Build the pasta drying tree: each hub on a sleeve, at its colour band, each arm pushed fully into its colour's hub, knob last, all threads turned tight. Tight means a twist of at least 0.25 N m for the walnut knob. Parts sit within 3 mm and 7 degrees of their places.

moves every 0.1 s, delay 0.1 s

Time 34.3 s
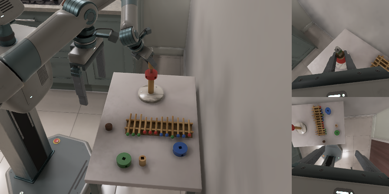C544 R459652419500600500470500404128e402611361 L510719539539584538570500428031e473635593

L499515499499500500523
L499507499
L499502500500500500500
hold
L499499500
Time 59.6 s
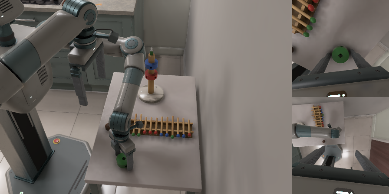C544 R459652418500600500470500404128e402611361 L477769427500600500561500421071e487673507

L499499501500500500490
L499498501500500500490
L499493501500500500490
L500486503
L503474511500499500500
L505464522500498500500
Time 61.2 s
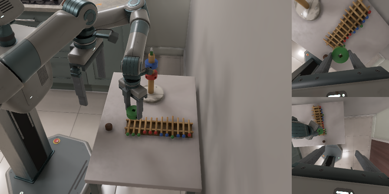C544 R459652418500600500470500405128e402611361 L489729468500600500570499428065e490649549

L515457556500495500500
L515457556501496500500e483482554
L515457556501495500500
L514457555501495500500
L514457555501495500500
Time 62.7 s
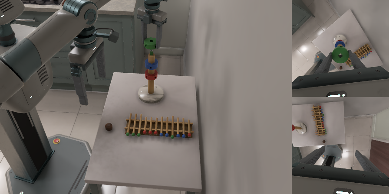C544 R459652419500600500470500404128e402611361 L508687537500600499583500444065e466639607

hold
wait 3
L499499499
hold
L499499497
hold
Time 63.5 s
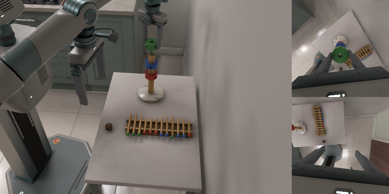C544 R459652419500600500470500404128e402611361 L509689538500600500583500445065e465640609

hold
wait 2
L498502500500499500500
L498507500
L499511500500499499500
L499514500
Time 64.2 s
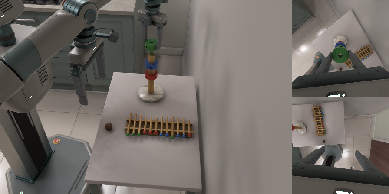C544 R459652419500600500470500404128e402611361 L509690537500600500584500446065e465641608

L499513500
L499513500
L499514500
L499516500
L499514500
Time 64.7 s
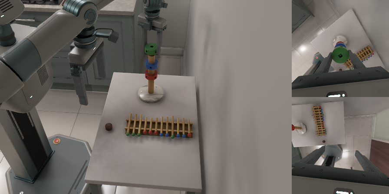C544 R459652419500600500470500404128e402611361 L509695537500600500584500446065e466644610

L499510500501500500523
L499506500
hold
L498500499500500500500
hold
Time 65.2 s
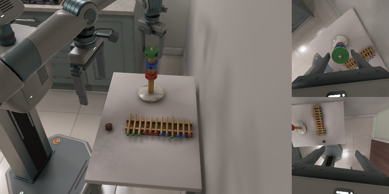C544 R459652419500600500470500405128e402611361 L509701538500600500584500446088e466646610

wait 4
L499499500
hold
hold
Le499494498
Le496486498
Le494480497
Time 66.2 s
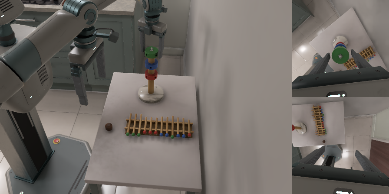C544 R459652419500600500470500405128e402611361 L509701538500600500584500446088e466646610

Le493477496
Le493477496
Le493477495
L499498500e493478495
Le496486495
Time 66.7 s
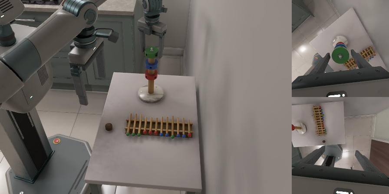C544 R459652419500600500470500404128e402611361 L509701538500600500584500446088e463636609

hold
hold
hold
L499493500
L498486499
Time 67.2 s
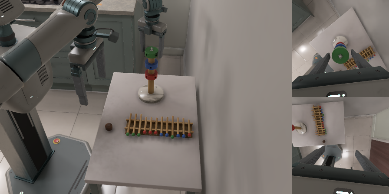C544 R459652419500600500470500404128e402611362 L509700538500600500584500446088e461633608

L496475495
L492470489
L487477476501498499500e504481482
L483493464502496499500e509481474
L484515454503494499500e516484465
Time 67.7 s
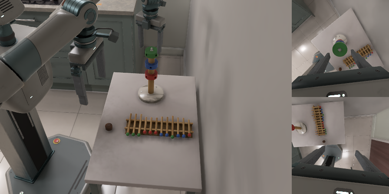C544 R459652419500600500470500404128e402611362 L506691533501600501585500447088e461628606

L487532451503492498500e522491458
L492544451504490498500e527496454
L496549454504490498460e529501450
L499552455504490498460e530506446
L500553457504490498460e529510444
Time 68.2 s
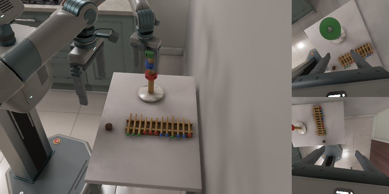C544 R459652419500600500470500404128e402611361 L502707512503600507591500458070e470624588

L500553457504490498461e528514442
L501553457503490498500e526517440
L500554458504490498500
L499554458504490498500
L497554459504490498500
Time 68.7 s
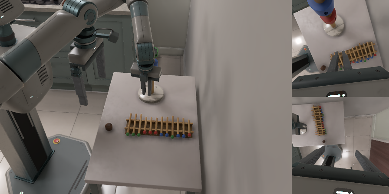C544 R459652418500600500470500404128e402611362 L503729495503599514596501471016e481629562

L496553461504490498500
L495551467504490498500
L495546473504490498500e512541458
L496535483503492499500e509535472
L497524492502494499500e506526483
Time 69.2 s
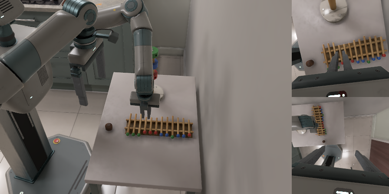C544 R459652418500600500470500404128e402611362 L501753478502597523599500488016e488643537

L499512498501496499500e503513492
hold
hold
hold
hold
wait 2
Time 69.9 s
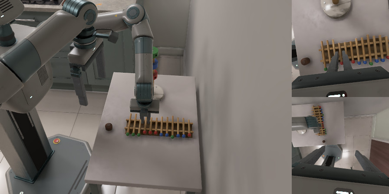C544 R459652418500600500470500405128e402611361 L501758477502597524600500493016e490649533

L500499502
hold
hold
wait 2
L499502500
L498507500500501501500
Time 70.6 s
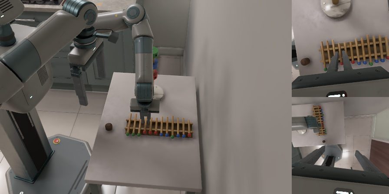C544 R459652418500600500470500405128e402611361 L501758477502597524600500493016e490649534

L498514500
L498518500
L499517500
L499512500
L499506500
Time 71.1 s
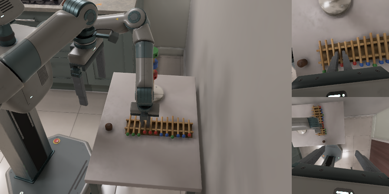C544 R459652418500600500470500404128e402611361 L501764477501597524600501492016e491653532

hold
L500500501
L500499501500500499484
hold
hold
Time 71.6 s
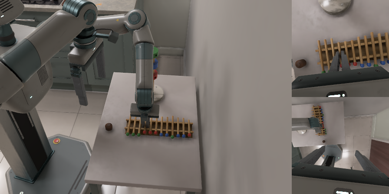C544 R459652418500600500470500404128e402611361 L501766477502597524600500492008e491654532

hold
hold
L499494501
L499488501
L498478503
L496472507
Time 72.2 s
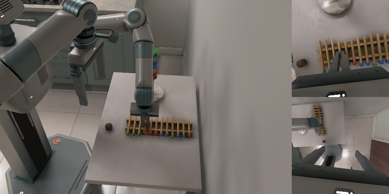C544 R459652418500600500470500404128e402611361 L501763477502597524600500492008e491653532

L493468515500503501500
L490469523500508501500
L487472530500514501500e494476531
L486475533500518500500
L486477535500520500500
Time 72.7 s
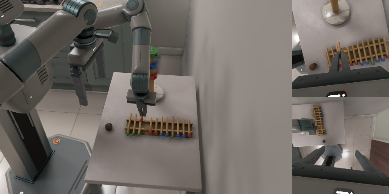C544 R459652418500600500470500405128e402611361 L498751485504597523598500481008e489644541

L486479536501521500500
L486481537501522501500
L487483537501522500500
L489483538500522500500
L490484538500521500500e491503552
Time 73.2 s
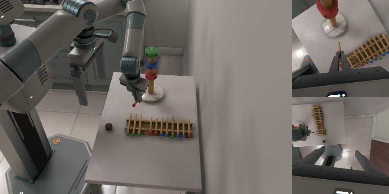C544 R459652418500600500470500405128e402611361 L492743501512597521587500450008e485636559

L492484539500521501500e489507555
L494485539501520501500
L498486539501518500500
L501488536501514500500
L505492528500508500500
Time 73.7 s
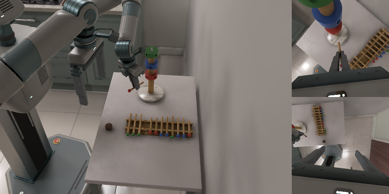C544 R459652419500600500470500404128e402611361 L490737516517597516570500428008e479636582

L507495519e492509523
L506498510e497508511
Le500506505
hold
hold
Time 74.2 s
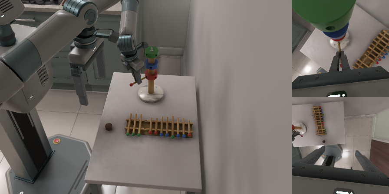C544 R459652419500600500470500405128e402611361 L492735524518597515564500423008e475639593

hold
hold
hold
L498500498
hold
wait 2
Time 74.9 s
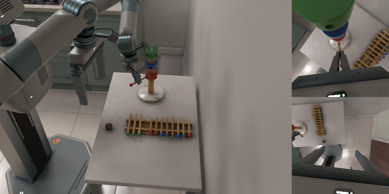C544 R459652419500600500470500404128e402611361 L492735524518597515564500423008e475639593

hold
L501498501
L502498502500500499500
L504498504501500499500
L504499505
L505499506501500499500
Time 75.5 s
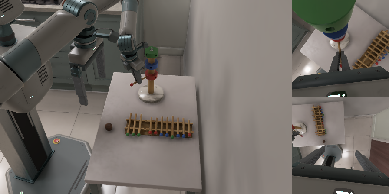C544 R459652419500600500470500404128e402611361 L493735524519597516564500423008e475639593

L507499506501500498500
L509498508
L512499510
L513499511
L513499511
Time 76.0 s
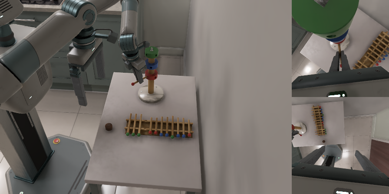C544 R459652418500600500470500405128e402611361 L495735526519597515564500423008e474640595

L513498511502499497500
L512498511503499497500e500504504
L510498509e501505502
hold
hold
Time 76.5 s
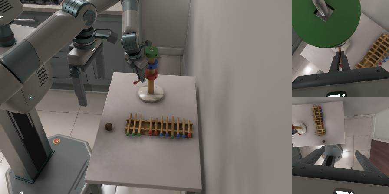C544 R459652418500600500470500405128e402611361 L497735528518597516564500423008e474642597

hold
L504498504501500498500
L500499501500500499500
L499499500
L499499500500500499510
L500499501500500500508
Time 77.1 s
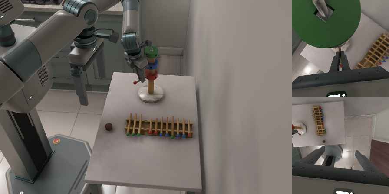C544 R459652419500600500470500404128e402611362 L497735528518597516564500423008e474642597

hold
hold
L498498499
L498494499
L497489497
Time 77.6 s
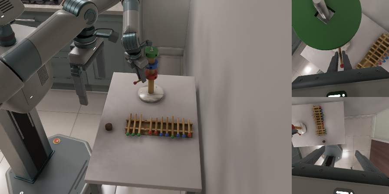C544 R459652419500600500470500404128e402611362 L497735528518597516564500423016e474642597

L496481493
L496477487
L499481473500496500500
L504491460500492500500e518487454
L508506450500486500500e525493440
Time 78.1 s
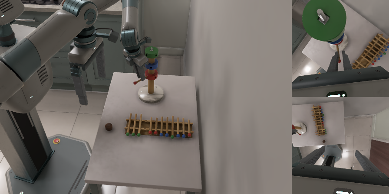C544 R459652419500600500470500405128e402611362 L496727522518597516566500425016e474638594

L511518447500482500500e527502434
L512526448500480499500e526511434
L513530450500479499500e523516436
L512531451499479499500e519519438
L512532452499478499500
